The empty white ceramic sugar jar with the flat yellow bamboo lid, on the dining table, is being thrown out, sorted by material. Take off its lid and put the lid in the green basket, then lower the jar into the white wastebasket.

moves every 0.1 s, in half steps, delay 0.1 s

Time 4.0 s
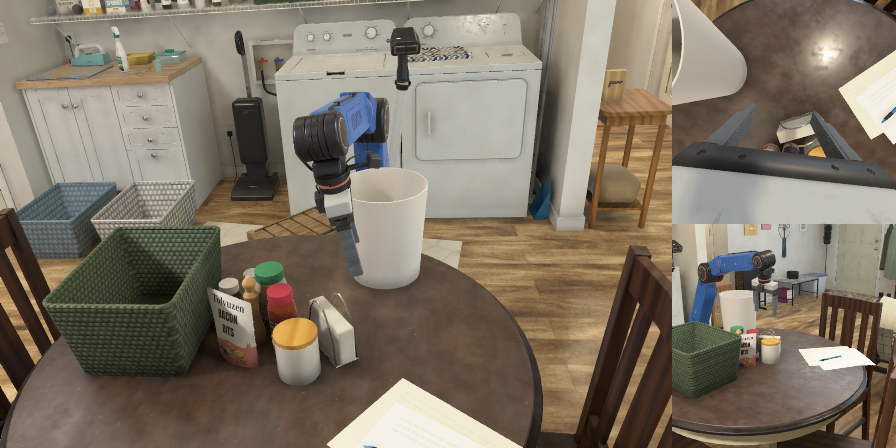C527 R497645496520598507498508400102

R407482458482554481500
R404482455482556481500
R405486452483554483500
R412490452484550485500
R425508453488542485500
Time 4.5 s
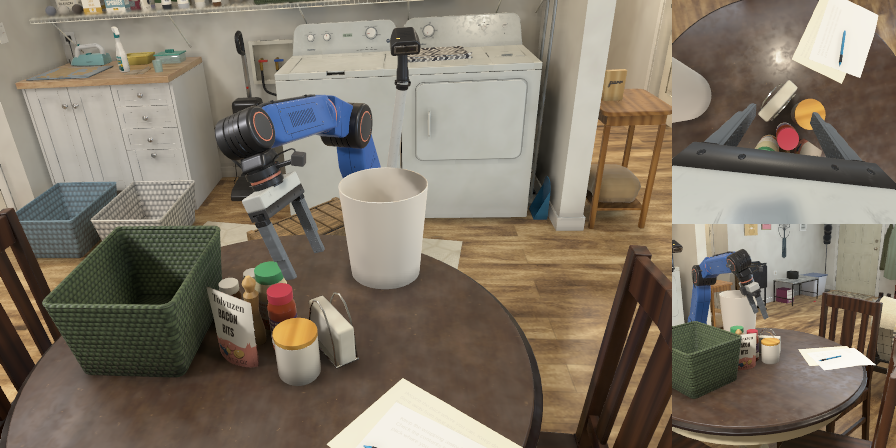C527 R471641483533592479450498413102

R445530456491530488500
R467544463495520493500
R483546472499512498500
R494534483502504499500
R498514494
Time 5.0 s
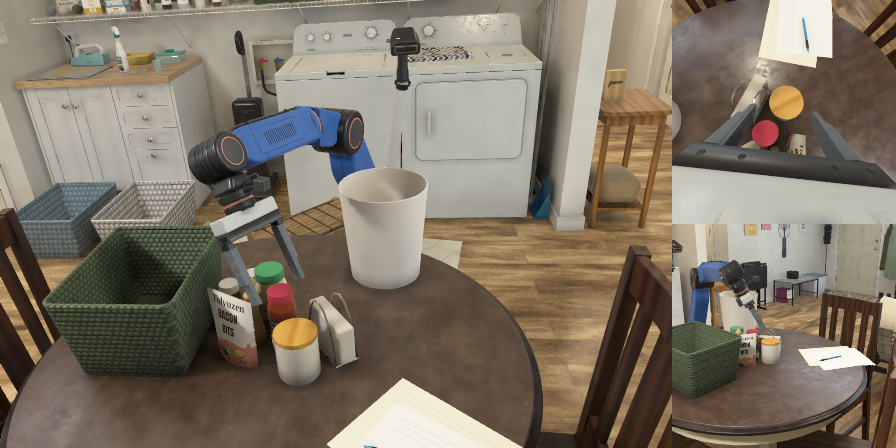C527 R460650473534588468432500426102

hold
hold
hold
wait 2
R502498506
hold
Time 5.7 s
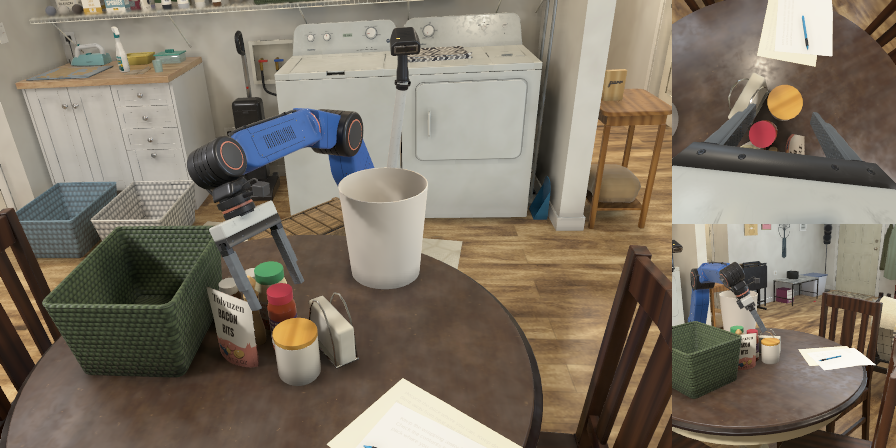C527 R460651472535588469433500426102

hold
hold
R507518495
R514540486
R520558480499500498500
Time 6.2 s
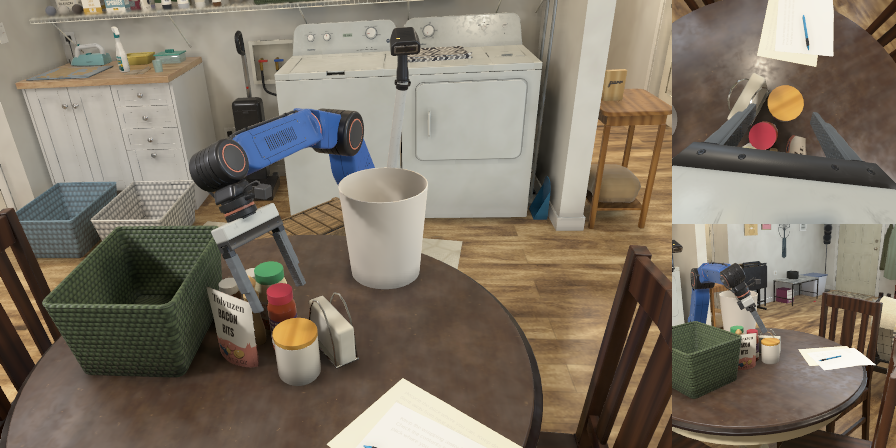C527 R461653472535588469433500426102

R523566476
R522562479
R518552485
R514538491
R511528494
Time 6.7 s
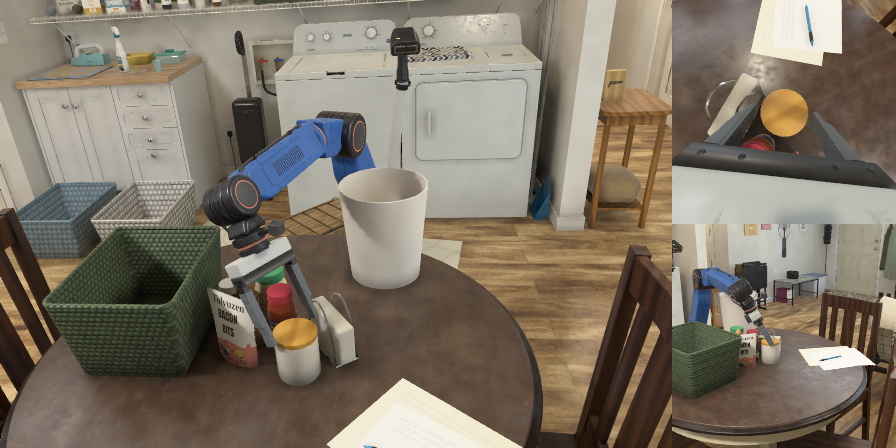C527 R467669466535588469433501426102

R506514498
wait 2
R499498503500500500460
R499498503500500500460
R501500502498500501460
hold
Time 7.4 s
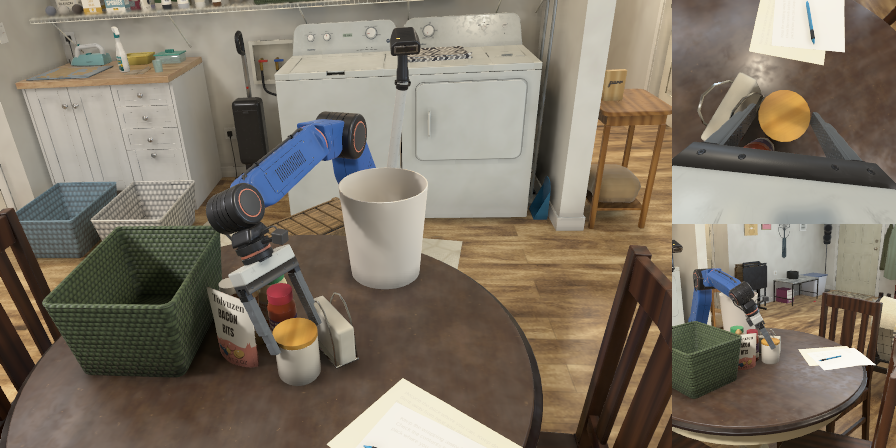C527 R468672465535588469433501426102

R501498502500500500490
R499498503500500500490
R499498503500500500490
hold
R501498502
hold
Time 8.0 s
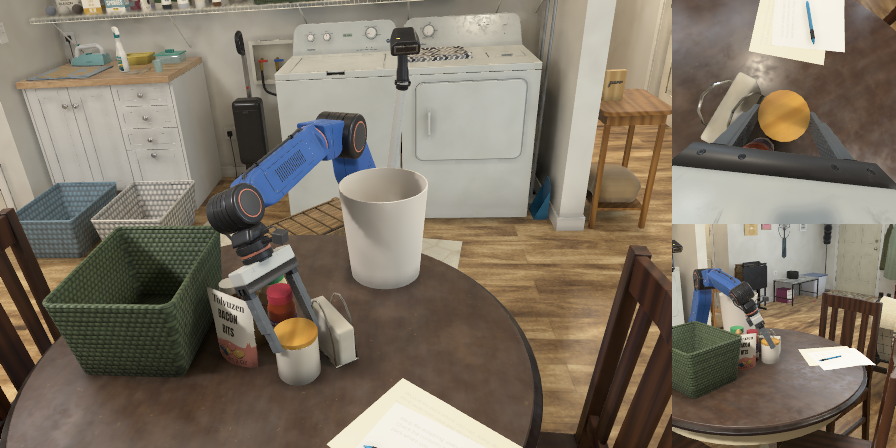C527 R467672465535588469433500426088

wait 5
R499498503
hold
hold
hold
R501492497498504501500
R504486492498510501500
R505488485498520501500
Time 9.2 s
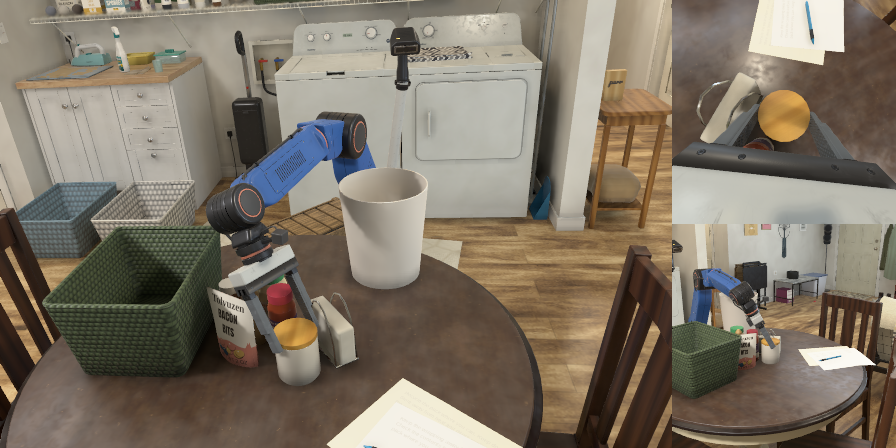C527 R467672465535588468433500426088

R505494479500528500500
R505496475500536500500
R506496470498540501500
R508496469498542501500
R506498470500544500500
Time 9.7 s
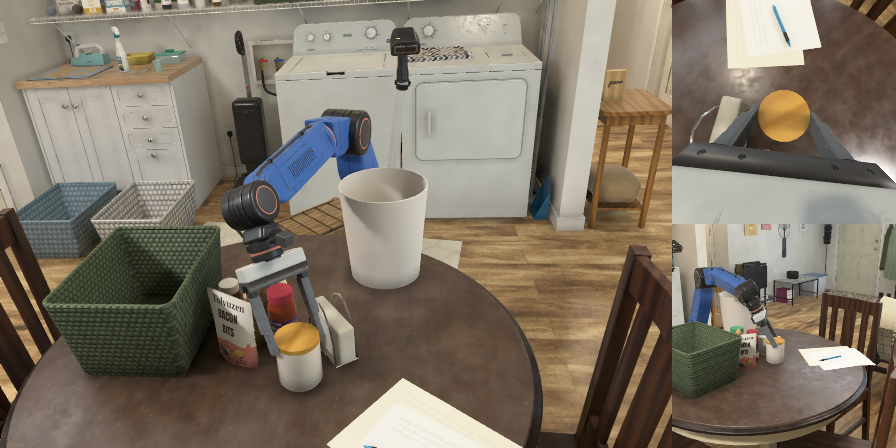C527 R469670458525588459415500448088

R506498470500544500500
R508498469498542501500
R505498475498536501500
R506500481500530500500
R502506489500520500500
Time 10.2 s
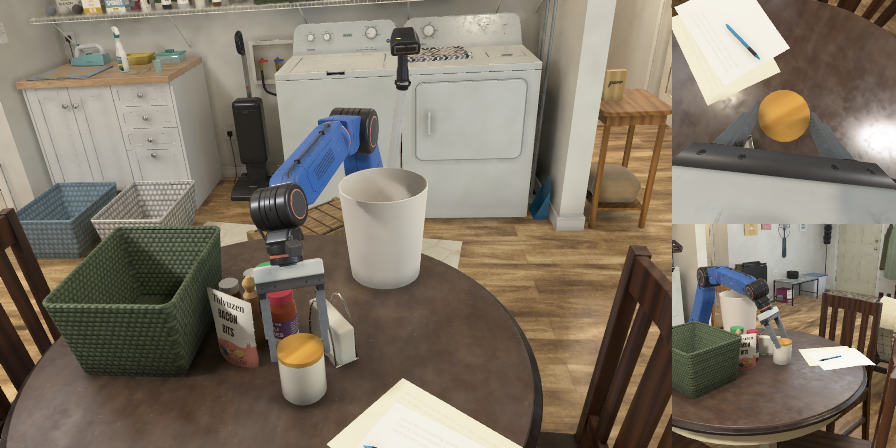C527 R471670449507588453401500484088

R502508493498512501500
R499504498498506501500
hold
hold
R501500504500500500514
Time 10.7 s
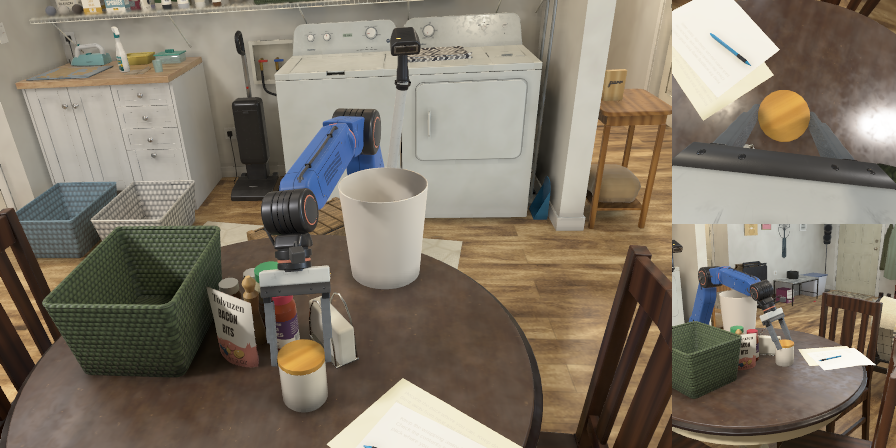C527 R471672447502588452400500495088

hold
hold
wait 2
R499498503
R499500503
R499516503
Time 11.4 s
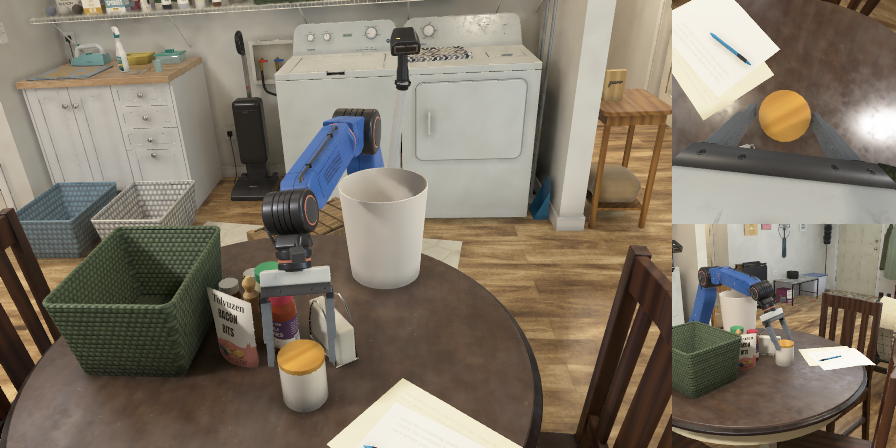C527 R471672447502588452400500495102

R500534504
R500546504502500499500
R500548504
R500542504
R500528506
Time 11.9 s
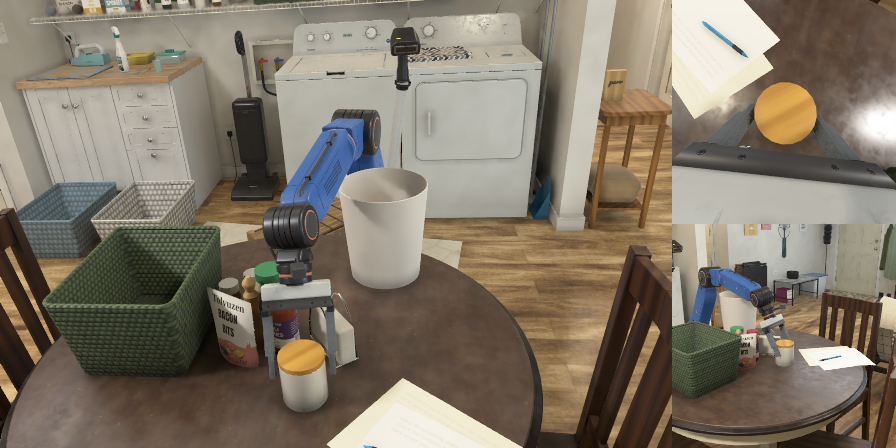C527 R471680447502588453400500495102

R501514504
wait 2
R499498503500500500460
R499498503500500500460
R499498503500500500460
hold
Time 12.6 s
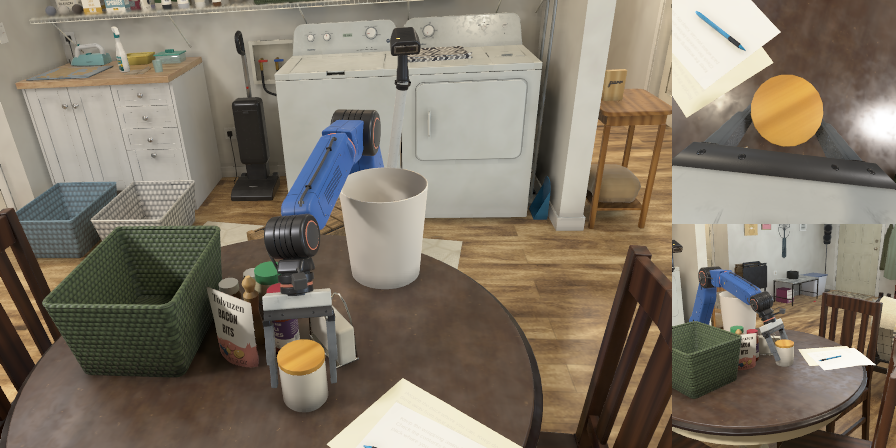C527 R471685448502588453400500495102

hold
R501498502500500500490
R501498502500500500490
R501498502500500500490
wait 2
R501480504
R501458504500498500500
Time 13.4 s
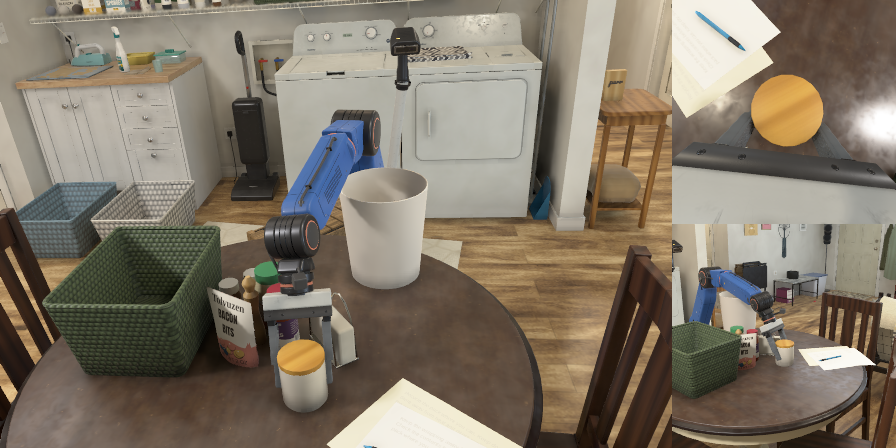C527 R471685447502588453400500495085

R499430509499494503500
R497412514498490505500
R489396521500480511500
R479396529504468516500
R471398536505460519500
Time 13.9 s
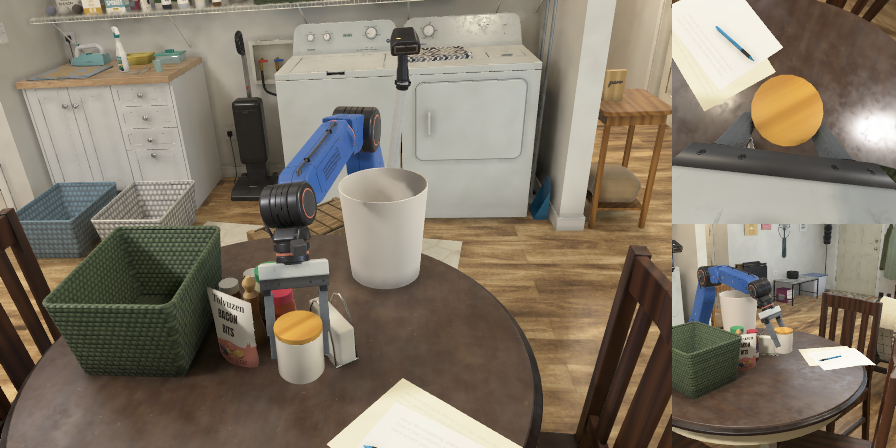C527 R470666450502589454401495487085

R468404540505456519500
R461414544506456521500
R452426550508456522500
R441438554508454522500
R430452558510456522500
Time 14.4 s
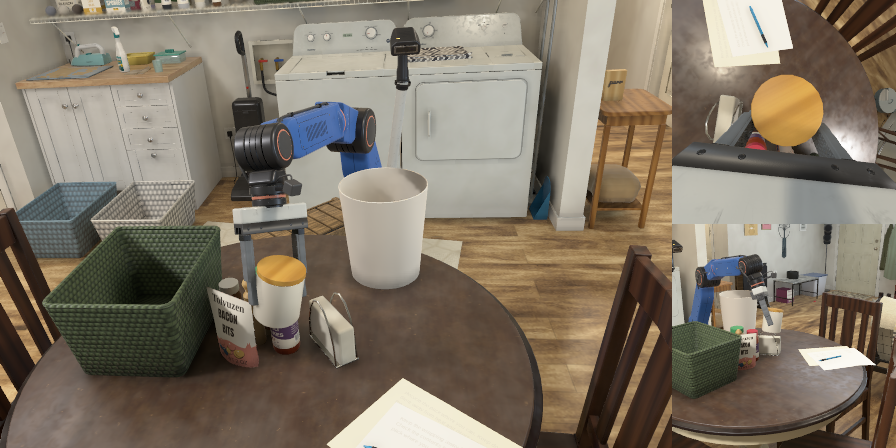C527 R460642461502592460417479449085

R426460559511456524500
R425462558511456524500
R424464558512456526500
R423466556512458526500
R421466553512458526500
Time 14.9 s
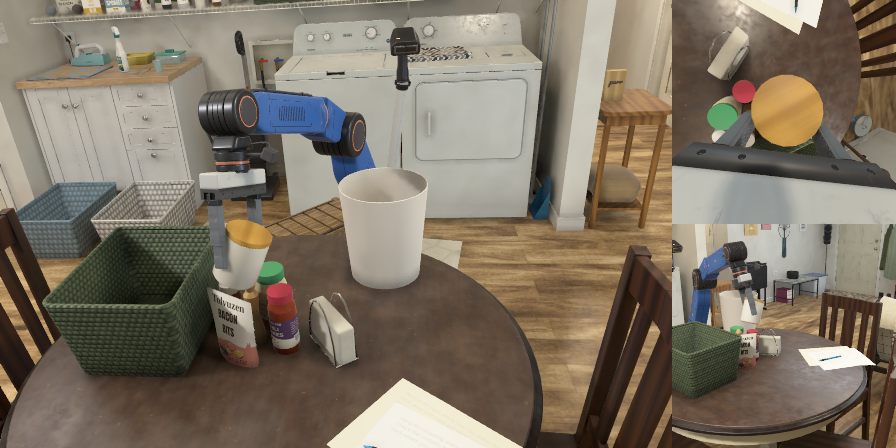C527 R441631476497595469451471418085

R422470548512458526500
R421474546512458526500
R423474546512458527500
R421478544510458528500
R421484540510458528500
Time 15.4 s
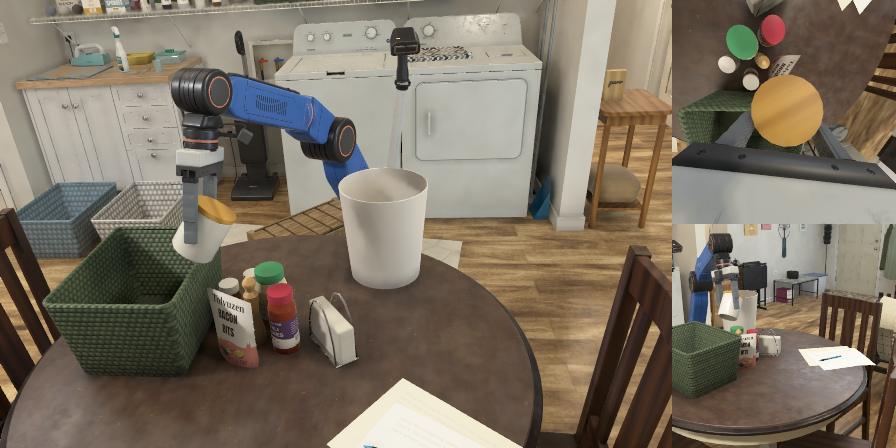C527 R422624488486596475490473404085

R420494538512458526500
R421502534514458525500
R422506531515460524500
R429506528515464524500
R444508523511472519500
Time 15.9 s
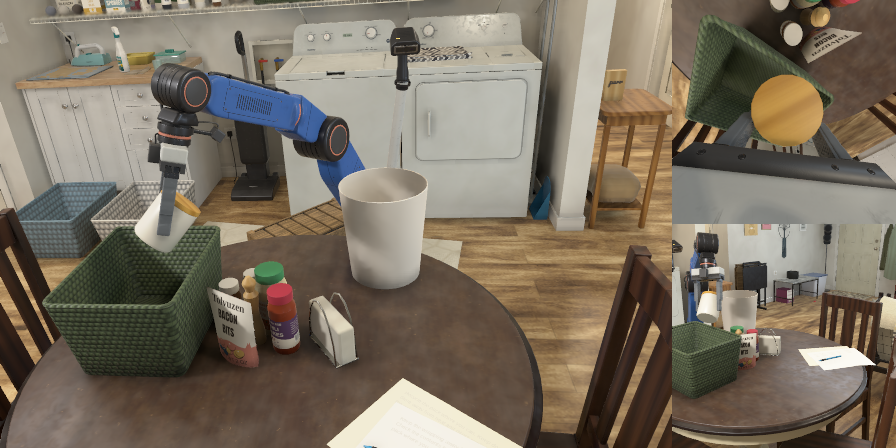C527 R401622497473594477533487407085

R461504517507478514500
R480500510
R494498507
hold
hold
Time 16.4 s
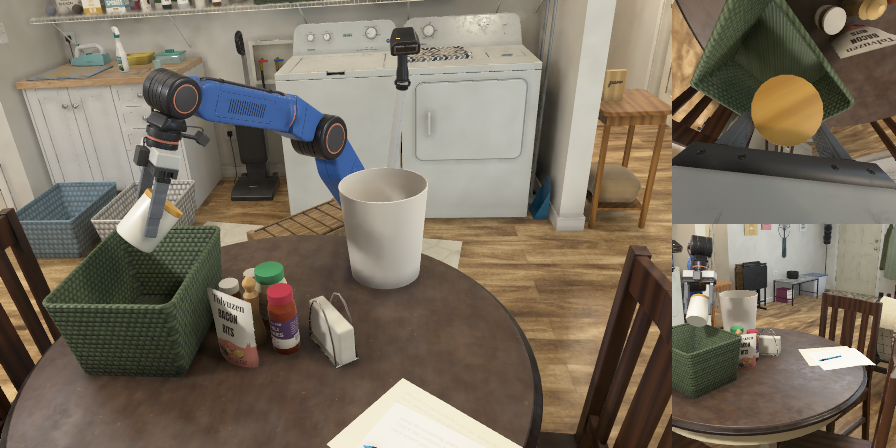C527 R390623501465591479552500415085

R492516495498496501500
R481536488497492503500
R470554481496488506500
R464564477496486506500
R460576472496484506500
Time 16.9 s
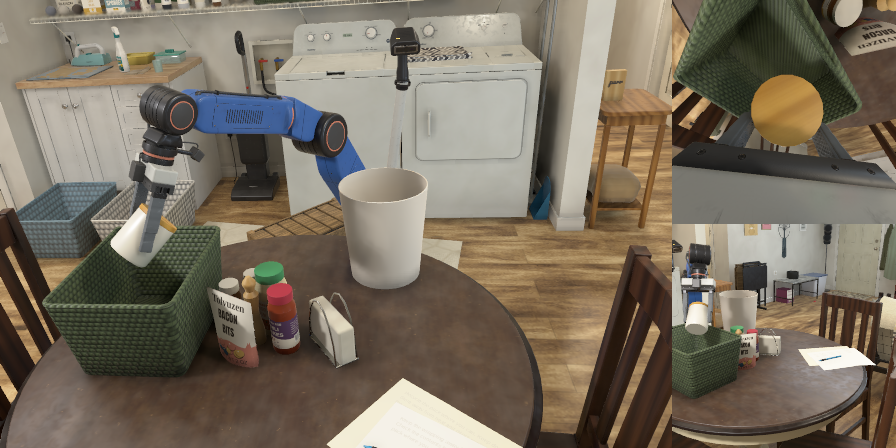C527 R385632498464590475557500418085

R457580471493484505500
R458578473493484505500
R461580474494484507500
R466584476496486506500
R471582481496488506500
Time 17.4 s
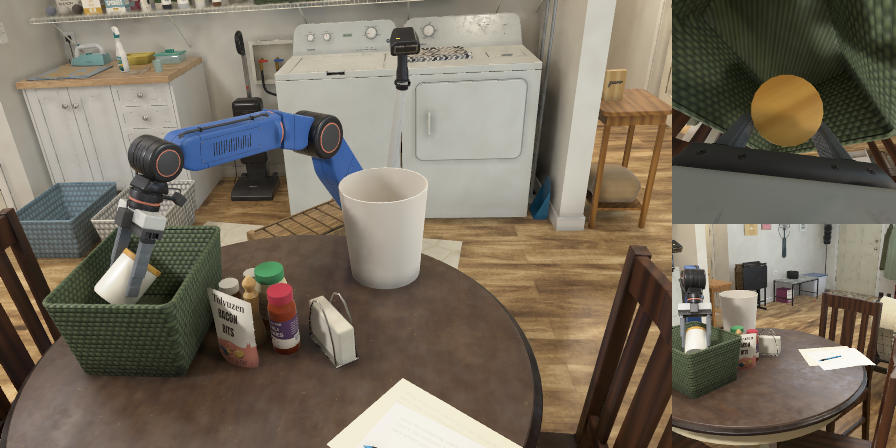C527 R374654490464587466569500428085

R477586485497490503500
R484584491497494503500
R492574496
R499556503
R504540505
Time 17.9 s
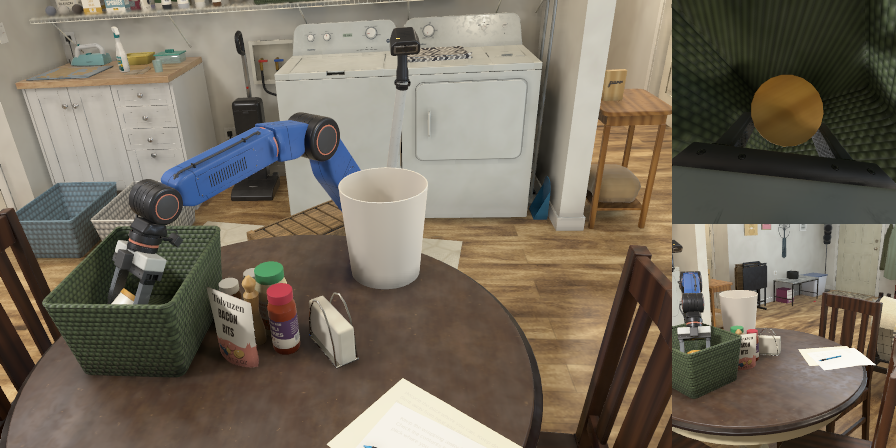C527 R369676486464585462573500432085

R505526509
R509518512
R513522519
R513526519
R513528519
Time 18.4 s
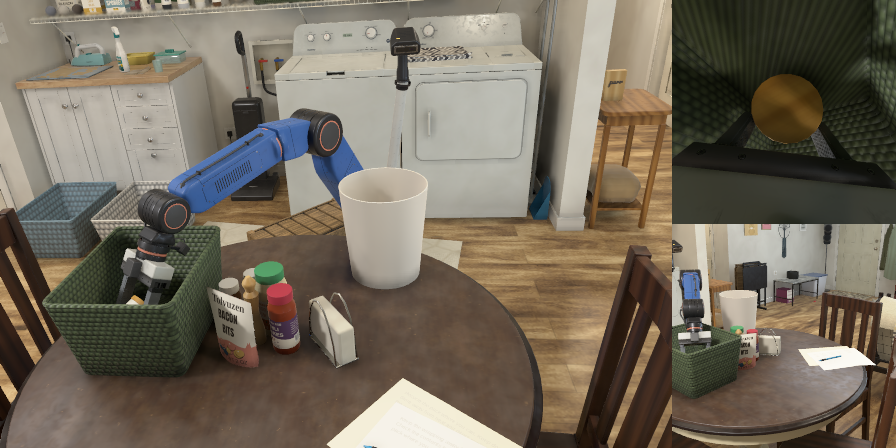C527 R371682489464585461573500432085

R512526515
R511522513
R508520510500498500500
R501512504498498501500
R495510498496500501500
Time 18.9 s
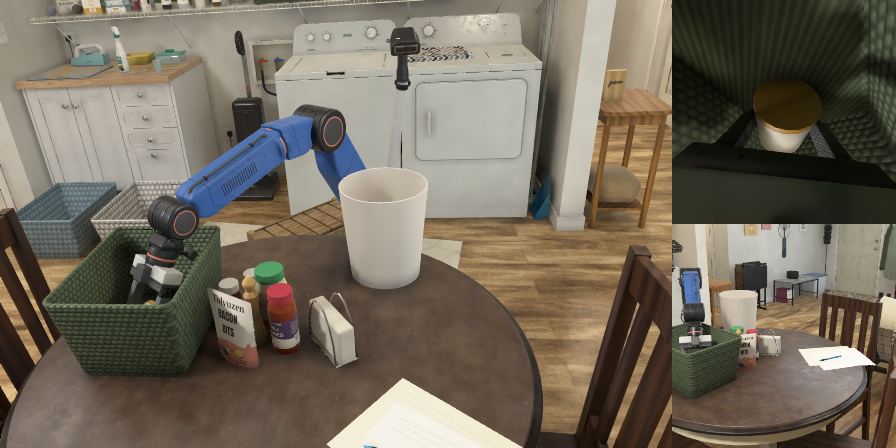C527 R374687491464585461573500432085

R488510492495500504500
R485510488
R484512487
hold
hold
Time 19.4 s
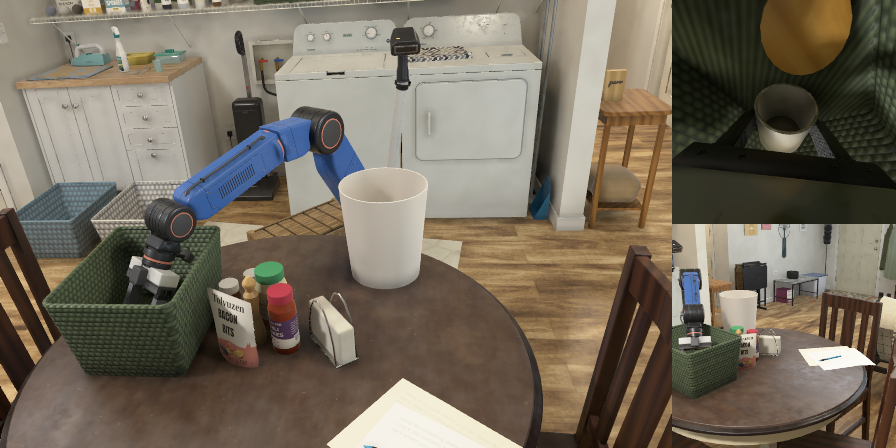C527 R371687489463583459574500432085

hold
R498494501
R501472504
R503434507497504499500
R507406514499506496500
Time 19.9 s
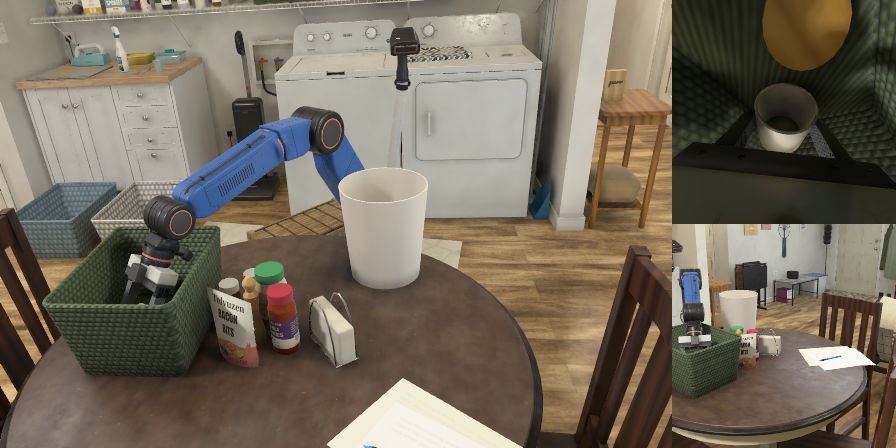C527 R371683489463583459573500432085

R517398523501512491500
R530398534501520485500
R541400540499526481500
R546404545499530481500
R552408547501532480500
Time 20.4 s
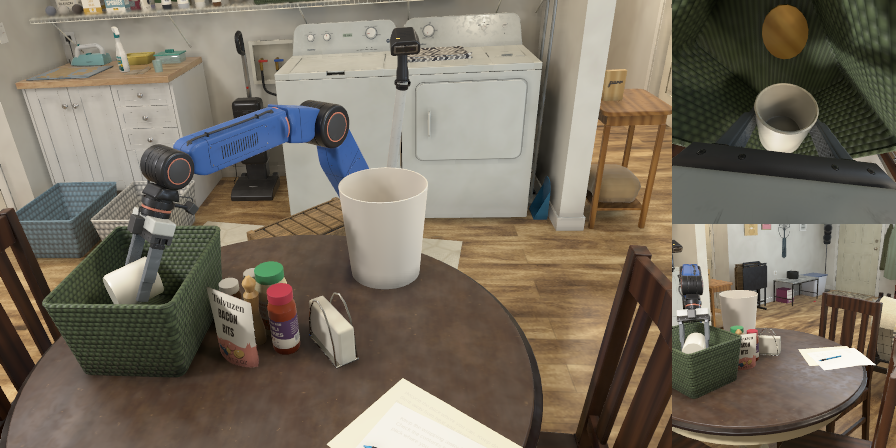C527 R379657497466587465560491421085

R554412548501532478500
R561416550501534478500
R570420551501536478500
R580434549499536479500
R590448548499536479500
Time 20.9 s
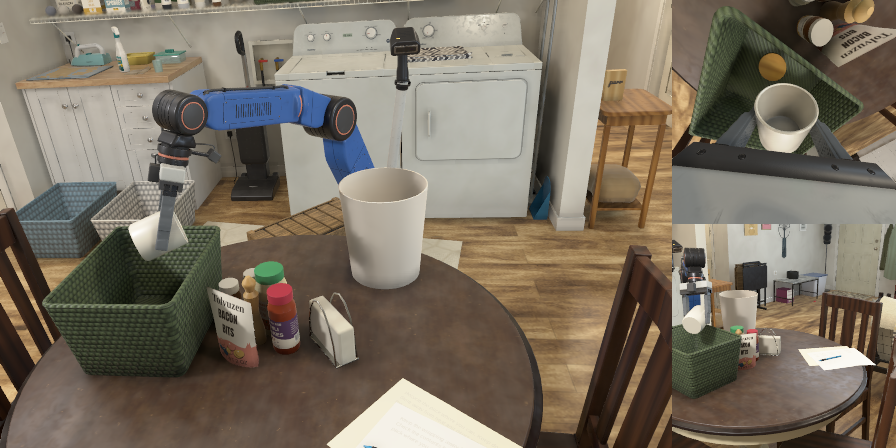C527 R396634509474593474530482406085

R600458546499536479500
R601466543499534479500
R606470544499534479500
R606472544499536479500
R608474543497536480500
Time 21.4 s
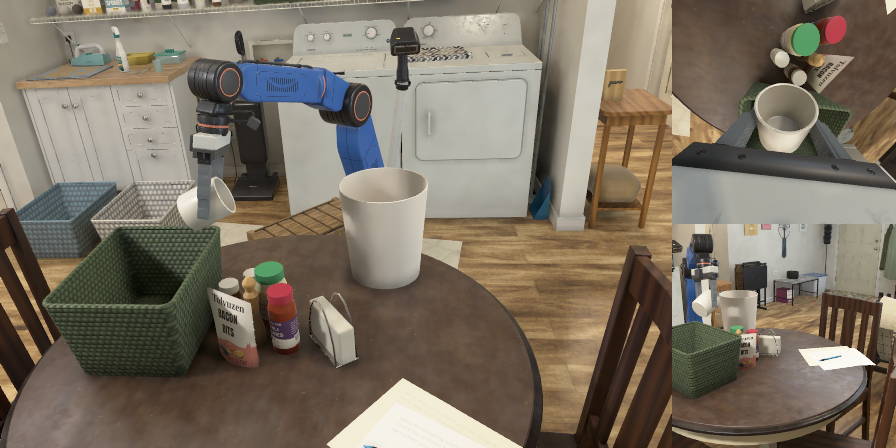C527 R423624520484596479494478403085

R606478544497536480500
R608478543497536480500
R607478541497536480500
R608478543497536480500
R606480544497536480500
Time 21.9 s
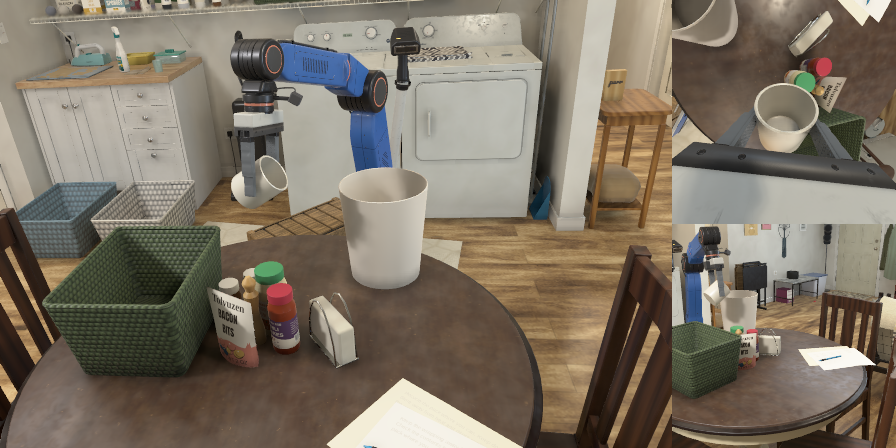C527 R449619530493598480461479410085

R607480541497536480500
R607480541497536480500
R607480541495536481500
R607482541495536481500
R607484541495536481500
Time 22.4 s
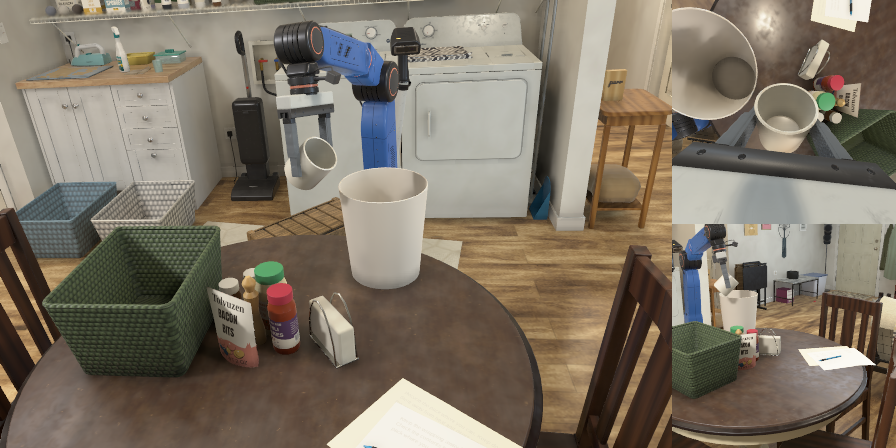C527 R477614540503597478430486430085

R605490542495536481500
R600494540496534482500
R592498536496532484500
R572502527497524486500
R550502520497516491500
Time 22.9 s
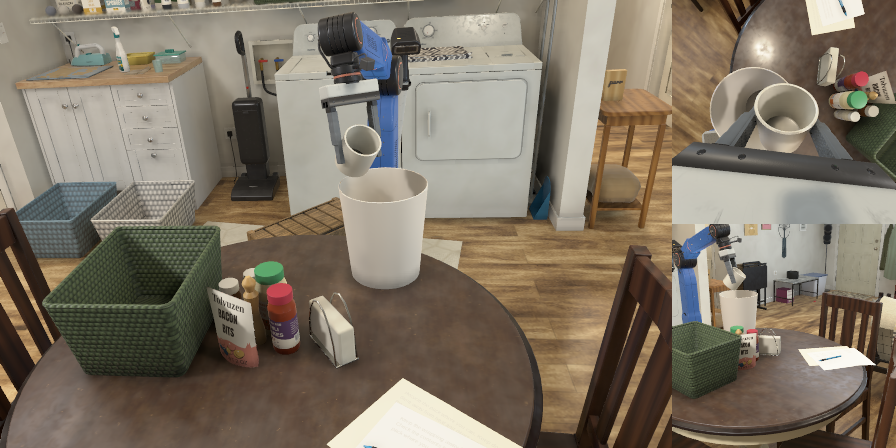C527 R507612551510595471409497459085

R526502512498510494500
hold
hold
hold
hold
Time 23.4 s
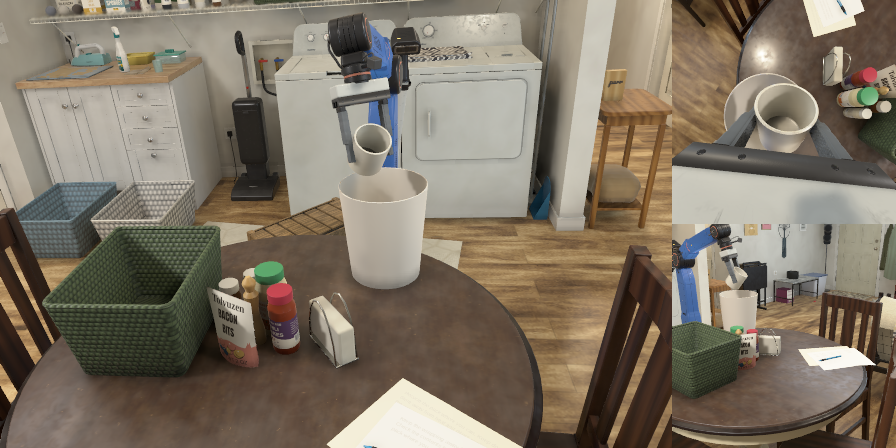C527 R511612553512594469407500464085

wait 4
R503520503500500500506
R508546504
R512568504
R515582505
R517590504
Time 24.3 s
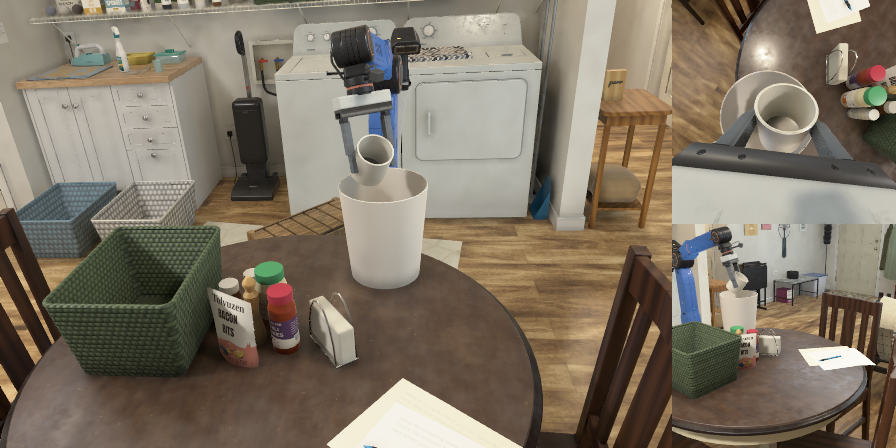C527 R513619553512595469407500464085

R517592506
R515592507
R515592505
R514592503
R512592504
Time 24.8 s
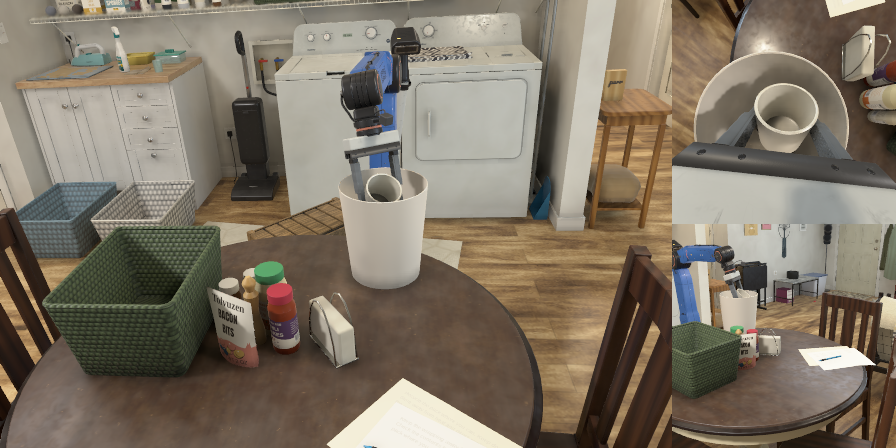C527 R517646553512594469407500464085

R511594507
R510592505
R508584504
R503572503
R500554504
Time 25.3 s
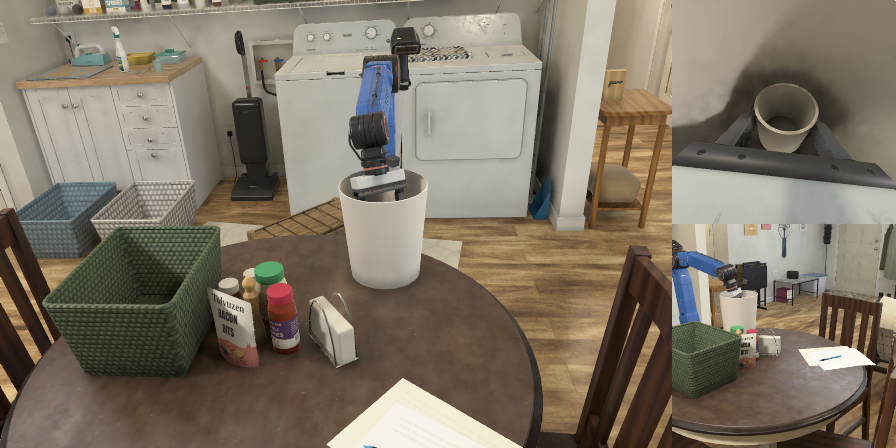C527 R520669553512594469407500464085

R500538504
R500528504
R499522503503500501500
R496514512508500504500
R491508522515500505500
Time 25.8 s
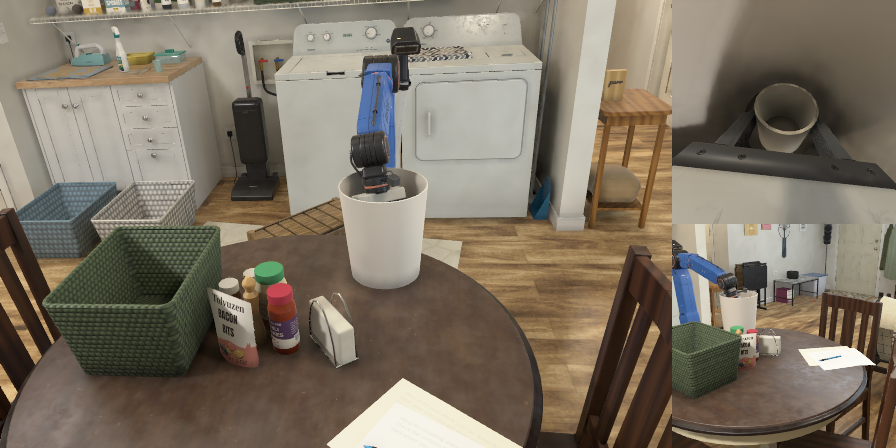C527 R520682554512595469407500464085

R487508533524500508500
R485508540532500512500
R484508544535500513500
R483510545533500513500
R485510540530500512500
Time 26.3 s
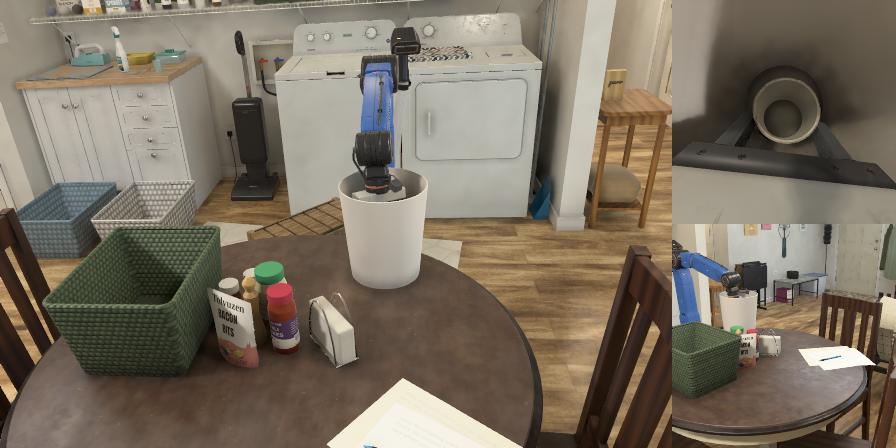C527 R517682562504599490407500464085

R488510530525500510500
R494508517515500505500
hold
R499502503503500501500
hold
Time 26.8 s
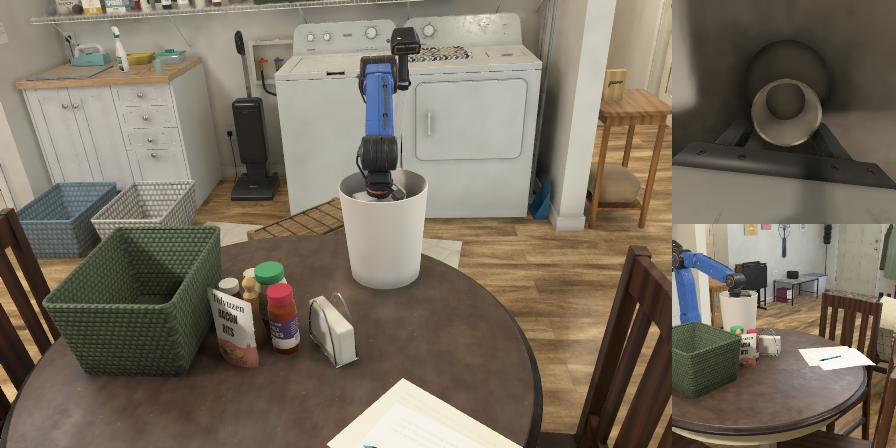C527 R515684568497600507407500464085

R499500503500500500515
R501500502500500500500
R501500502
hold
hold
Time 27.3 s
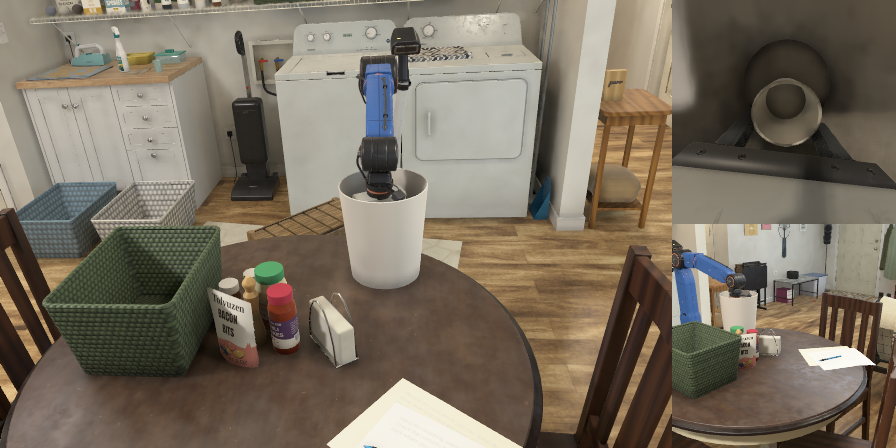C527 R515684568497600507407500464085

hold
R499496503
R499478503
R501454502
R503426501
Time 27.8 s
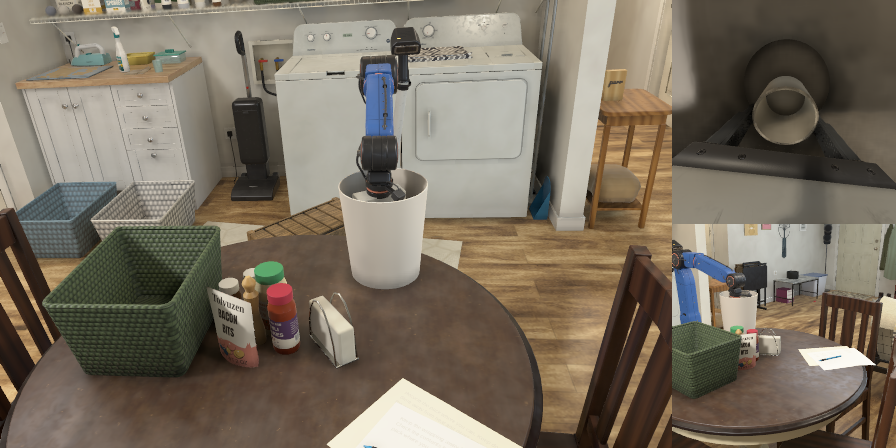C527 R515682568497600507407500464100

R502406499497500499500
R504396492490500497500
R505394485485500493500
R508392482479500491500
R509392478475500490500
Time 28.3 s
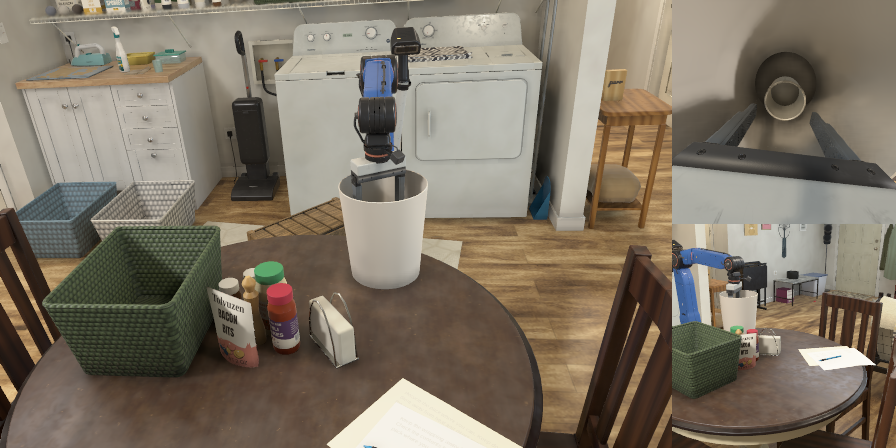C527 R516658566500600501407500464100

R510392475473500491500
R511392472472500489500
R511398472472500489500
R510408475472500489500
R508428480478500491500
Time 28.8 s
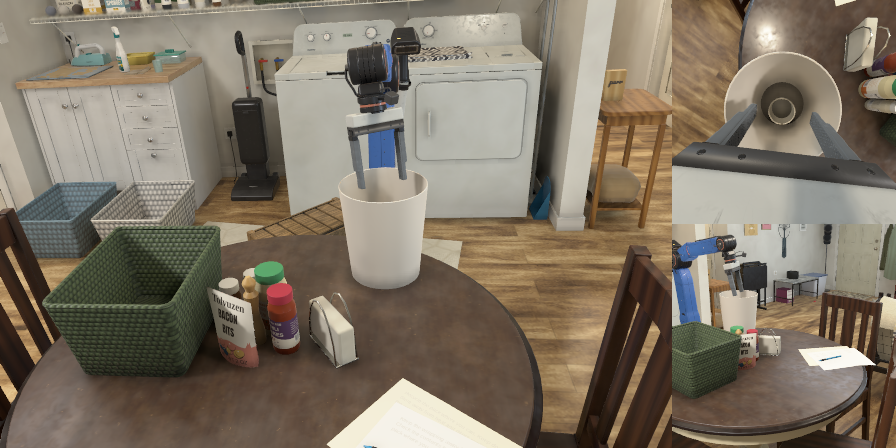C527 R518629559509597477407500464100

R504450488485500495500
R502476495490500497500
hold
R501500502
hold
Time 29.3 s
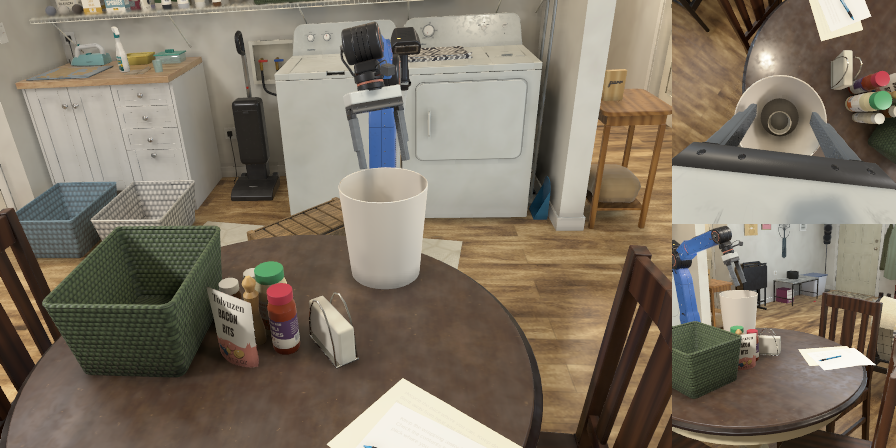C527 R520617555513593466407500464100

hold
hold
hold
hold
hold
